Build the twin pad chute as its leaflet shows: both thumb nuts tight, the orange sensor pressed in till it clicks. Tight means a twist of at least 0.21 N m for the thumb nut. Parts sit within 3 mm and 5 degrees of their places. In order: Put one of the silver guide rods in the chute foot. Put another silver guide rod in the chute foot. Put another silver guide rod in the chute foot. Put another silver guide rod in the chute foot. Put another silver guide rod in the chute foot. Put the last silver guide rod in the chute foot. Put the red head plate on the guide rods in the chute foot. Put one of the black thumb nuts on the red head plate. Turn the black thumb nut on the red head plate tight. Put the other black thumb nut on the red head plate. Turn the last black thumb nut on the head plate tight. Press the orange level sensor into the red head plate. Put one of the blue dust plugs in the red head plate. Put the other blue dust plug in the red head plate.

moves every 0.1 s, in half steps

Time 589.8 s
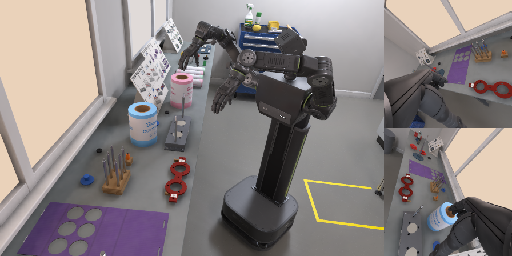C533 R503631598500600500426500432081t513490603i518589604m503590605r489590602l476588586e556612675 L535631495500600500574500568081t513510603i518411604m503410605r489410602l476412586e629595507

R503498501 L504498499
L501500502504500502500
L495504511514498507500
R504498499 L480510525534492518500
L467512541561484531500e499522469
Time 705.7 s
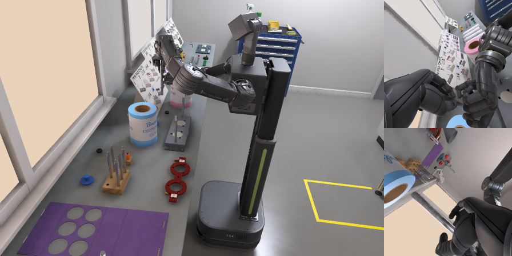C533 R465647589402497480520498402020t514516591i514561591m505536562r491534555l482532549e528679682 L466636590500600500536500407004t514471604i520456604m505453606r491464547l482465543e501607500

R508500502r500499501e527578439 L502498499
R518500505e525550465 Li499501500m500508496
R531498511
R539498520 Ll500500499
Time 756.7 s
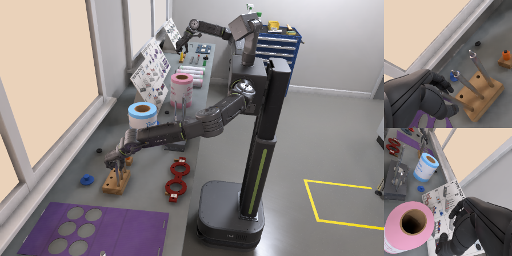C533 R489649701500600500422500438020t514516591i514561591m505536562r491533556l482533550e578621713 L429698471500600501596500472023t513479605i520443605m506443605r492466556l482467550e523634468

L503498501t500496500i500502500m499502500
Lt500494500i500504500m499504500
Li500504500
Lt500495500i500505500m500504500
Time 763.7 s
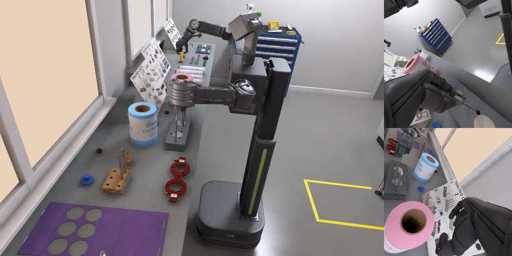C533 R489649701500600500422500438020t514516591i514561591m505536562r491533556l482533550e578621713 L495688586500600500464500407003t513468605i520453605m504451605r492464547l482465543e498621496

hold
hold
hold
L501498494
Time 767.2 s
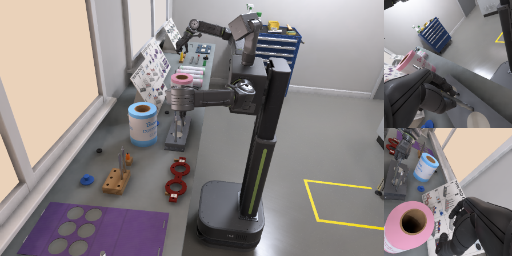C533 R489649701500600500422500438020t514516591i514561591m505536562r491533556l482533550e578621713 L495698585500600500464500407006t512469605i521452605m504449605r491464547l482465543e497627497

Lt500502500i500497500m500497500
Lt500507500i500494500m500494500r500501501l500500501
Lt500509499i500492500m500493500r500500503l501502502
Lm501496500r500502505l500502504
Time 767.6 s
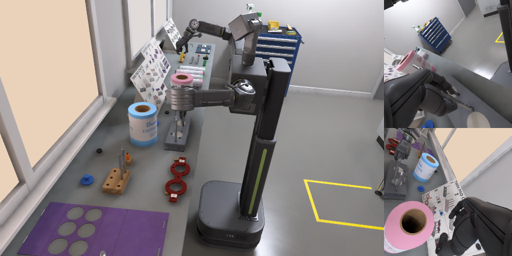C533 R489649701500600500422500438020t514516591i514561591m505536562r491533556l482533550e578621713 L495698585500600500464500407017t512475605i521446605m504444605r491465548l482466544e497627497

Lt500504500i499497500m501499500r500501503l500501503
Lr500502503l500500502
Lr500501503l501500501
Ll501500501
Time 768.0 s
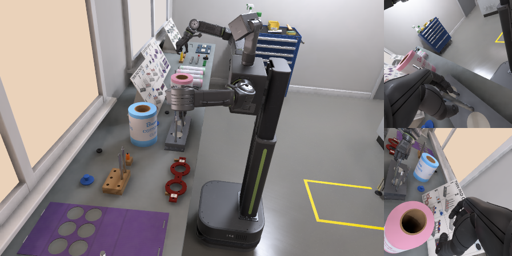C533 R489649701500600500422500438020t514516591i514561591m505536562r491533556l482533550e578621713 L495698585500600500464500407024t512479605i520443605m505443605r491466553l482467547e497627497

Ll500500501
Lr500500502l500500501
Ll500500501
Ll500500501
L503494498l500500501
L503484498e501490502
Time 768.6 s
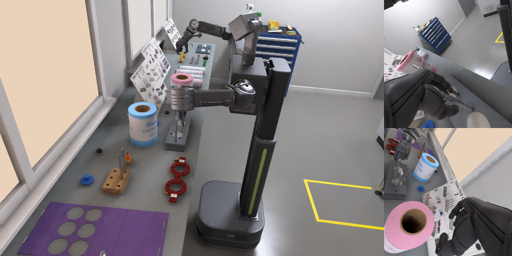C533 R489649701500600500422500438020t514516591i514561591m505536562r491533556l482533550e578621713 L495698585500600500464500407024t512479605i520443605m505443605r491467556l482467549e497626497

L503462498l501500501e507476496
L502438499e510470493
L499414496e517464486
L497398492500498500500e521462481
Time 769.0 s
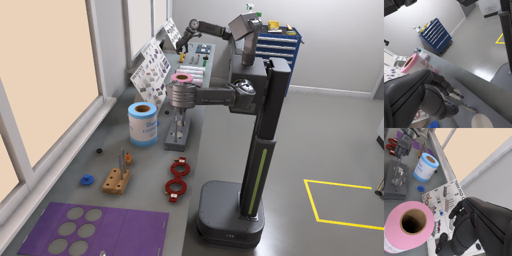C533 R489649701500600500422500438020t514516591i514561591m505536562r491533556l482533550e578621713 L495689585500600500464500407024t512479605i520443605m505443605r491467556l482467550e498622496

L490404478500492500500e529464471
L479428457500482500500e538476456
L460456428502470499500e550492438
L443476403502460499500
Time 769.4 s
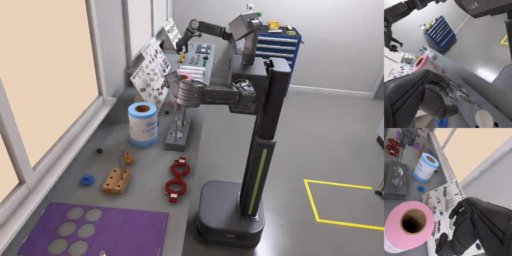C533 R489650701500600500422500438020t514516591i514561591m505536562r491533556l482533550e578621713 L491676579500600500472500404024t512479605i520443605m505443605r491467556l482467550e505617488

L431488380500448500500
L420492364500438500500
L411494350497428499500e585526425
L405496342497418499500e586526434
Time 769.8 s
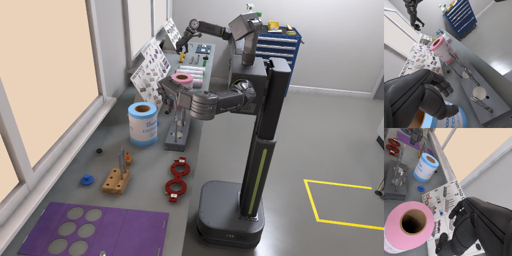C533 R489649701500600500422500438020t514516591i514561591m505536562r491533556l482533550e578621713 L478674558500600501506501400024t512479605i520443605m505443605r491467556l482467550e518621473

L408498343497412499500e577526447
L414498351498412501500e565524460
L414500355498414501500e549530470
L411504350498416501500
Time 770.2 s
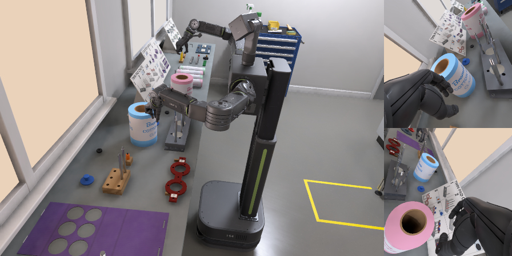C533 R489649701500600500422500438020t514516591i514561591m505536562r491533556l482533550e578621713 L462673532500600501554501416024t512479605i520443605m505443605r491467556l482467550e530626465

L405508342498422501500
L401510335498430501500
L404512340497442499500
L412512352496456501500
